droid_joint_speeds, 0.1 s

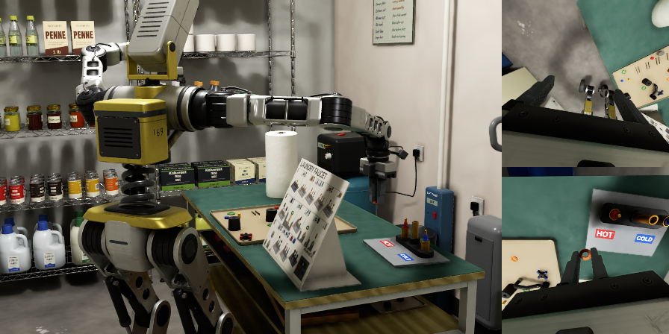R joints 87 83 -104 77 -86 74 28, 379 -562 133, 0 0 -100, -55 -83 0, 21. L joints 125 38 -113 71 -64 99 -149, 511 264 410, 0 0 -100, 2 -100 0, 110. Torso joints 390. Base. Camera -1358 -988 581, 88 43 -19, 44 -90 -2

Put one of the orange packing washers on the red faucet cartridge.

[-0.15, -0.29, -0.09, -1.11, 0.39, -0.06, -0.70, 1.00, 0.00, 0.00, -0.01, 0.00, 0.00, -0.01, 0.00, 0.00, 0.002, 0.000, 0.000, 0.00]
